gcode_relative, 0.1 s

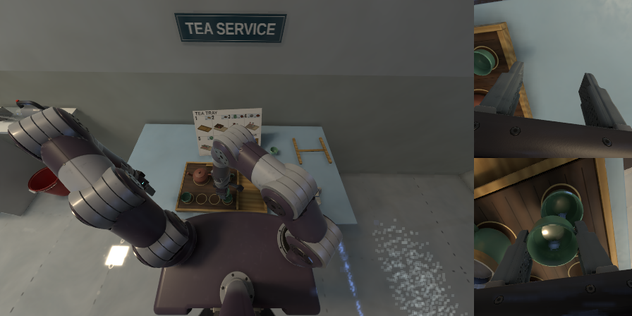R 316 68 108, 1 -1 -100, -98 17 -1, 52. L 291 438 197, 0 -1 -100, 32 95 -1, 68. Base. Head 0 57. Camera 12 3 910, 54 0 -84, 0 -100 0

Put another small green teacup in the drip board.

T1 G91 G1 X-4.6 Y15.2 Z0.2 A0.2 B0.0 C2.2 S41.2
